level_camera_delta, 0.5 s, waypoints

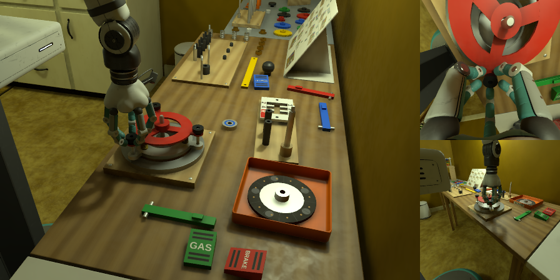R -181 508 754, 0 100 -1, 9 -1 -100, 35, tips 0 -26 146, 25 -8 147, 15 21 146, -15 21 146, -24 -8 146. Camera 613, 1 56 83, 100 -2 0

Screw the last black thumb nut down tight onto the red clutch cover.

R501500500501380500501t500500500i500500500m500500500r500500500l500500500
